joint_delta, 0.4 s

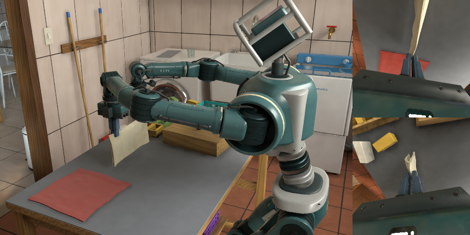R joints 97 4 -90 48 -86 95 135, 588 -42 153, 0 -1 -100, -100 3 0, 6. L joints 100 19 -97 59 -80 92 -53, 591 140 152, 0 0 -100, -100 3 0, 5. Torso joints 347. Base. Camera -182 1184 693, 41 -84 -35, -90 -44 -1

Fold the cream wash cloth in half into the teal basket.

R514510508500506513455501 L516505505528509512566497
